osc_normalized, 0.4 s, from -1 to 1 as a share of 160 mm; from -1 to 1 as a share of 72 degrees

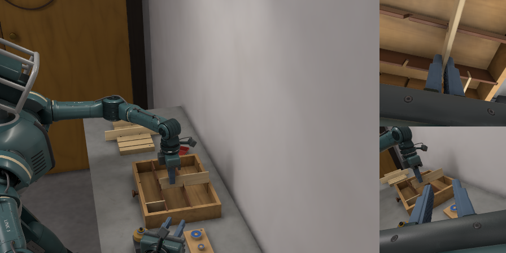R 542 -334 208, 42 91 0, 91 -42 0, 30. L 556 42 98, 1 0 -100, 13 -99 0, 5. Base. Camera 477 -1400 1096, 9 87 -48, 99 -11 -1

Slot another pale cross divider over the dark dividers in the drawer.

[0.000, 0.000, 0.000, 0.000, 0.000, 0.000, 0.46, -0.001, 0.001, -0.138, 0.000, 0.000, 0.000, 0.99, 0.000, 0.000, 0.000]
